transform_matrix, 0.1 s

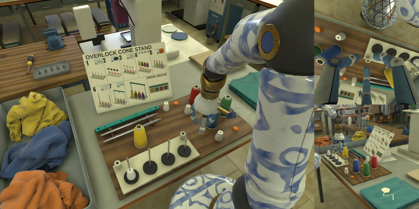R 360 -102 172, -2 2 -100, 22 98 1, 36, tips 0 -26 146, 23 13 146, -22 12 146. Base. Camera 28 261 732, 63 -33 -70, -47 -88 -1
matrix: -0.975 0.221 -0.016 0.360 0.221 0.975 0.017 -0.102 0.019 0.013 -1.000 0.172; gripper: 0.036; thumb: 0.000 -0.026 0.146; index: 0.023 0.013 0.146; middle: -0.022 0.012 0.146
base: 0.000 0.000 0.000

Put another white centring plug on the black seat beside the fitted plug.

matrix: -0.986 0.169 -0.006 0.357 0.169 0.986 -0.001 -0.156 0.006 -0.002 -1.000 0.150
